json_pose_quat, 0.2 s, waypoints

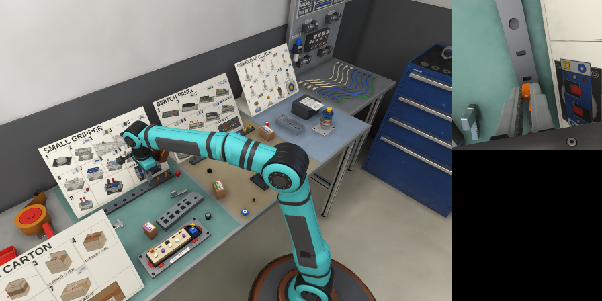R 719 357 67, 0 0 -100, 100 8 0, 11. Base. Camera -146 615 975, 59 -45 -67, -61 -80 0
{"arm": {"position": [0.719, 0.357, 0.067], "rotation": [0.000, 0.679, 0.735, 0.000], "gripper": 0.011}, "base": [0.000, 0.000, 0.000]}

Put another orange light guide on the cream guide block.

{"arm": {"position": [0.704, 0.362, 0.116], "rotation": [0.000, 0.624, 0.781, -0.001], "gripper": 0.000}}
